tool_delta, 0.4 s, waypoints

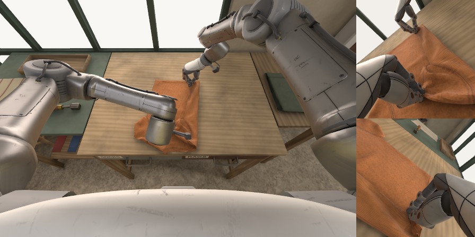R 65 616 592, 0 100 0, -100 0 7, 0, tips 18 45 134, 26 52 135, 5 51 135, -12 51 132. L -34 610 307, 0 100 0, -3 0 -100, 0, tips 17 -44 135, 27 -53 135, 9 -54 136, -12 -52 131. Base. Head 0 59. Camera 1446, 0 86 51, 100 0 0

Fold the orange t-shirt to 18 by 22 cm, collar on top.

R500500500t503527487i494484493m500493496r500500500 L502499500t504467485i493517492m497511495
